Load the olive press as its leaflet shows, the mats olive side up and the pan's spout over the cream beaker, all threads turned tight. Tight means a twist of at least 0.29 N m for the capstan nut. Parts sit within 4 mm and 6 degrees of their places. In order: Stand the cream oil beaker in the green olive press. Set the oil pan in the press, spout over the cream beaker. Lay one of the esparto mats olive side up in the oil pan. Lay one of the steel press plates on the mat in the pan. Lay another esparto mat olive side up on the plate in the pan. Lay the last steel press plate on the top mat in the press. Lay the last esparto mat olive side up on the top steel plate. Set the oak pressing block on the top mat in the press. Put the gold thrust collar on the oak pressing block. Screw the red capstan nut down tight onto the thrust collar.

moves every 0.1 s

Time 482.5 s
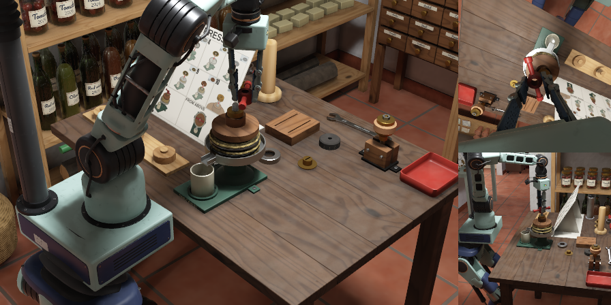C534 R507697608500600500402500518033e475617527

R485501511500505501500
R493505505
R498505502
hold
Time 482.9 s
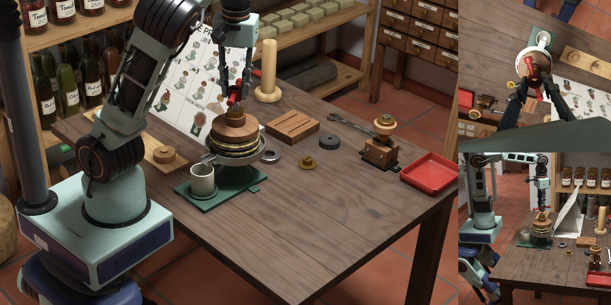C534 R503698611499600500403500523033e473616530

hold
hold
R500504500500500499500
R500509500
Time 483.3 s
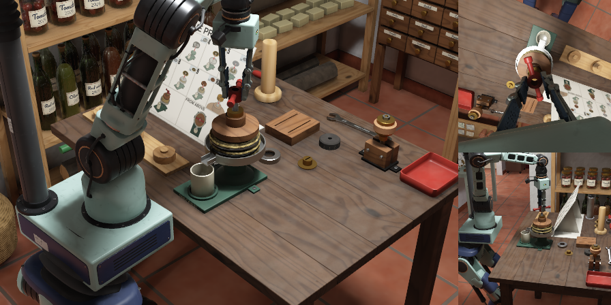C534 R503699611500600500403500523033e473616530

R500508500
R500505500
R500502500
R500501500
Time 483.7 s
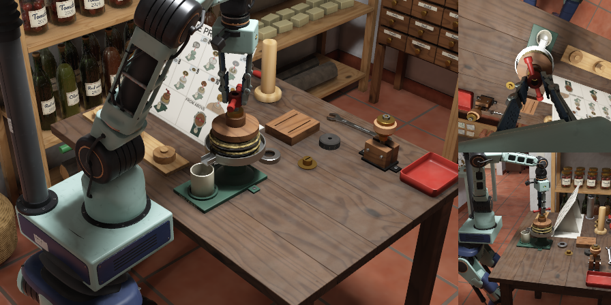C534 R503702611500600500403500523033e473616530

hold
hold
R500501500500509500500
R500501500500519500500
R500501500500533500500
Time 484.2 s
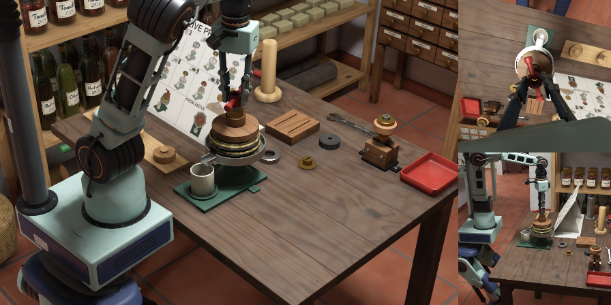C534 R503702611500600500409500541033e470615532

R500501500500545500500
R500501500500552500500
R500501500500554500500
R500501501500554500500
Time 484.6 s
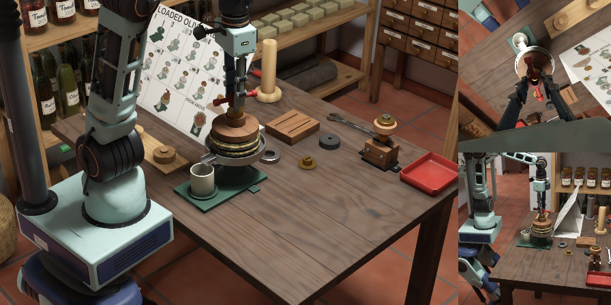C534 R503702611500600500465501594033e456609541

R500501501500555500500
R500501501500553500500
R500501501500550500500
R500501501500544500500
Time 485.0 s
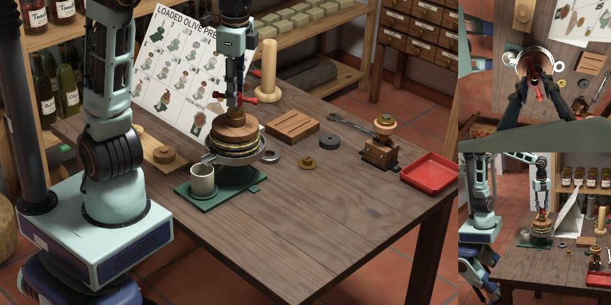C534 R503702612500600499542501591033e448608548

R500501501500536500500
R500501501500524500500
R500501500500513500500
R500501500500505500500
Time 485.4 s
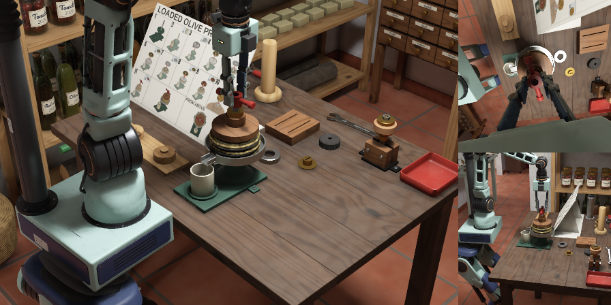C534 R503702612500600499568501573033e447608549

hold
hold
R500499500500500500500
hold
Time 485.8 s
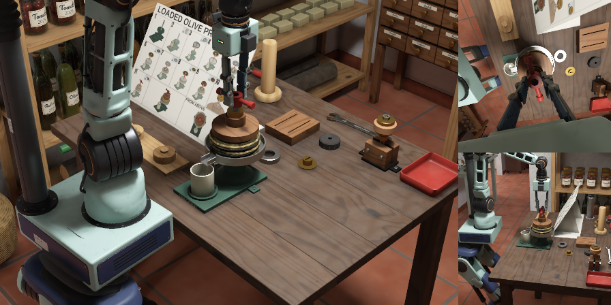C534 R503702612500600499569501573033e447608549

hold
hold
R500500500500499500540
R500500500500499500540
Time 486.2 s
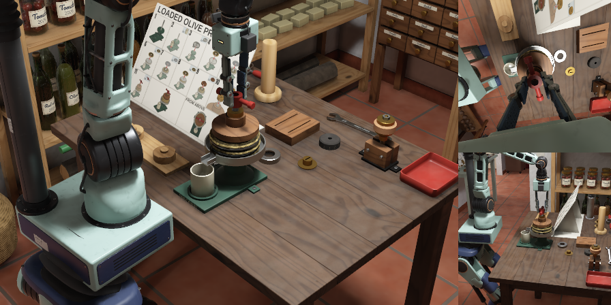C534 R503702612500600499568501573036e447608549

R500500500500500500540
R500500500500500500540
R500500500500500500540
R500500500500500500540
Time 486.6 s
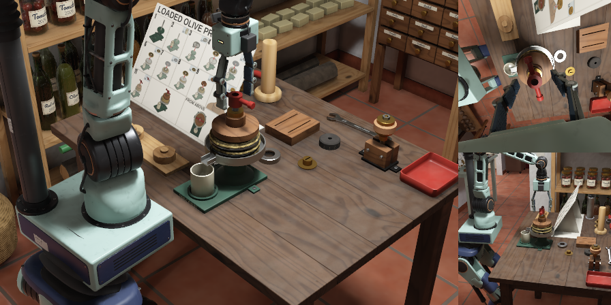C534 R503702612500600499568501573088e447608549

R500500500500500500534
hold
hold
hold
R500501501
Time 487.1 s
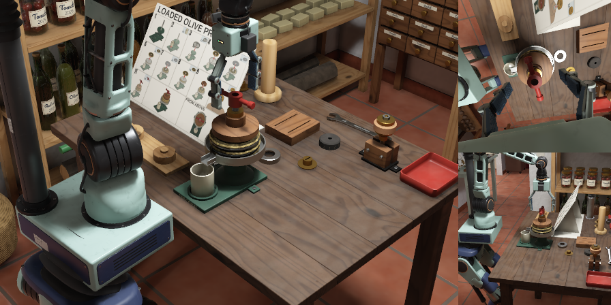C534 R503702612500600499568501573115e447608549

R499505508
R497510518501499500500
R494508529
R494503535
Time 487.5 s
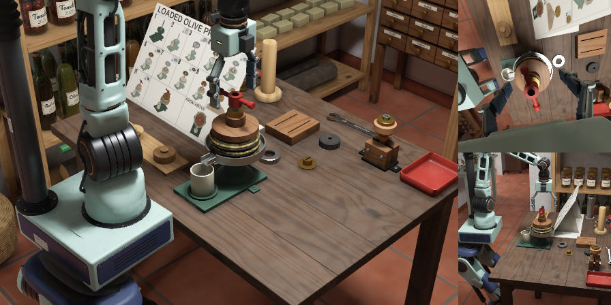C534 R502705619500600500568500573115e439609564

R504501540e487514554
R519501541e500520557
R535502531e513522552
R545502516e523520541
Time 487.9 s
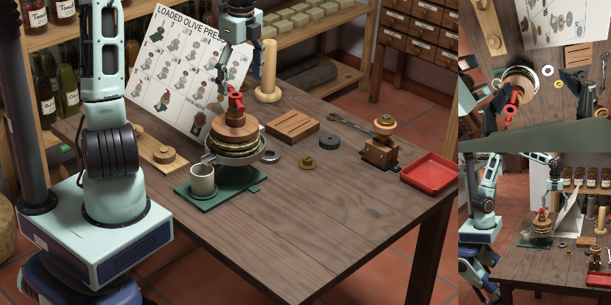C534 R509705635500600499568501573115e437617588

R547501495e526513522
R543500479e524505506
R528499461e513495489
R511499452e501486475
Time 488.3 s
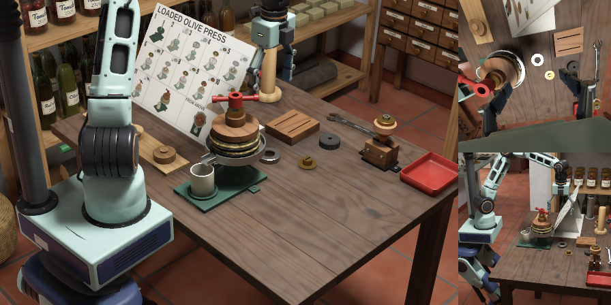C534 R526705627499600500568501573115e447620593

R490499453e489480462
R472499461e482477450
R459500477e482479444
R453500494e494482437
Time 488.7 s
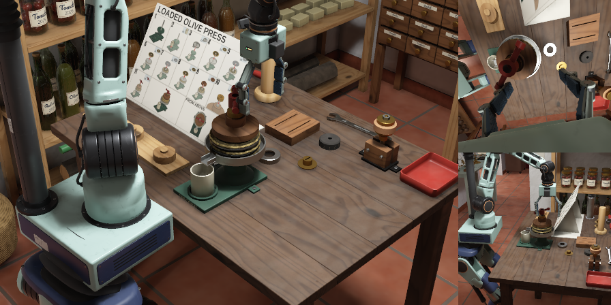C534 R516705611500600501568499573114e441611572

R456501514e501491458
R463501530e495499496
R478500543e484507537
R496500549e483515561
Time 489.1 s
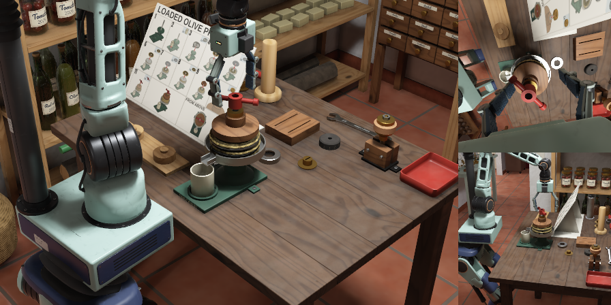C534 R502706622501600500568499574114e438609567

R518501543e496522565
R536502534e511524559
R546502515e522520541
R549501496e527514524
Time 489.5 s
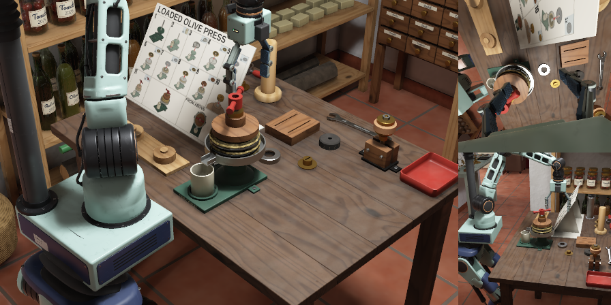C534 R514706636500600499568501573115e441619591

R541501476e522504505
R529500461e513495489
R510500453e501486475
R491499453e490480462
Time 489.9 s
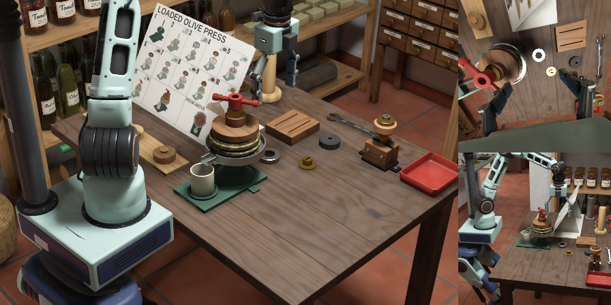C534 R527706621499600500568500573115e447618589

R472499462e482478452
R459500476e482479442
R454501495e490484444
R454501513e498491459
